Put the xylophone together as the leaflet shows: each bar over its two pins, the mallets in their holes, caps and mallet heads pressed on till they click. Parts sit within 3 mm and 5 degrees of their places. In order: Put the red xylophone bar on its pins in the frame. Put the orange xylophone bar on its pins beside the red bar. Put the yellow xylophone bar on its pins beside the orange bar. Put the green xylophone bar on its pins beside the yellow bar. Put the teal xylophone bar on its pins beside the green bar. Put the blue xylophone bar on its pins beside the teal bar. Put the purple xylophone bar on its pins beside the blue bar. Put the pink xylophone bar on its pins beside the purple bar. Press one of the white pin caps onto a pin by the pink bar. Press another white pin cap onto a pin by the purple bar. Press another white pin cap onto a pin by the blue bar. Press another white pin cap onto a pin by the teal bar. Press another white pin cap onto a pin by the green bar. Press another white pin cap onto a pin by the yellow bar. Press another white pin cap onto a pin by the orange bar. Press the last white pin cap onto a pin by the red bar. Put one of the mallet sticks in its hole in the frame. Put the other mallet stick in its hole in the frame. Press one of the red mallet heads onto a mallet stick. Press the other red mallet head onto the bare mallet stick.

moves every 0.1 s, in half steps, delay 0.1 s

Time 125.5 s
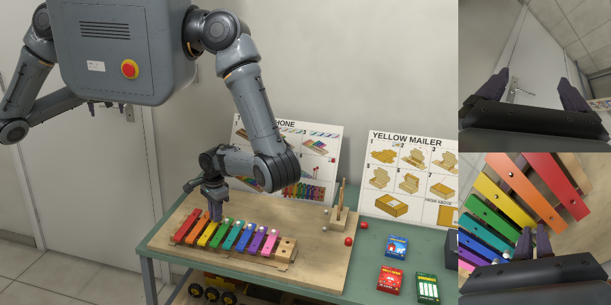C527 R483720560500600500443500582013e523633487 L380661653488588546403500476094e332632561

R500504500500500500509
hold
hold
hold
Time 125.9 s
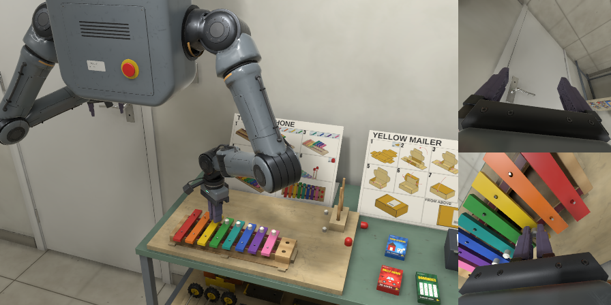C527 R483721560500600500443500582013e524633487 L380661653488588546403500476094e332632561

R500500500
R500498500
R500486500
R506472500500500500508
